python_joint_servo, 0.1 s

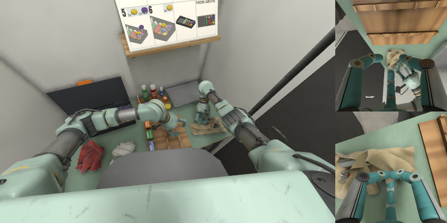R joints 47 18 -38 46 103 -143 12, 469 -269 836, -50 3 -87, 49 84 -25, 0, tips 0 -10 141, 6 2 140, -8 3 140. L joints 55 18 -84 108 76 -77 -33, 396 -94 935, 6 -50 -87, 80 54 -25, 43, tips 0 30 147, 26 -15 147, -26 -15 147. Torso joints 508. Base. Head -5 55. Camera 99 -7 1532, 57 -5 -82, -9 -100 0
right.servo_j([0.813, 0.314, -0.661, 0.794, 1.792, -2.499, 0.218])
right.gripper.move(0.000)
right.move_thumb(0.000, -0.010, 0.141)
right.move_index(0.006, 0.002, 0.140)
right.move_middle(-0.008, 0.003, 0.140)
left.servo_j([0.969, 0.313, -1.462, 1.890, 1.331, -1.341, -0.583])
left.gripper.move(0.043)
left.move_thumb(0.000, 0.030, 0.147)
left.move_index(0.026, -0.015, 0.147)
left.move_middle(-0.026, -0.015, 0.147)
torso.move(0.508)
base.move(0.000, 0.000, 0.000)
head.move(-0.087, 0.959)

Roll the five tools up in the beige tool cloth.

right.servo_j([0.821, 0.308, -0.659, 0.776, 1.780, -2.491, 0.203])
right.move_thumb(0.000, 0.001, 0.137)
right.move_index(-0.009, -0.005, 0.131)
right.move_middle(0.008, -0.004, 0.132)
base.move(0.000, 0.000, 0.001)
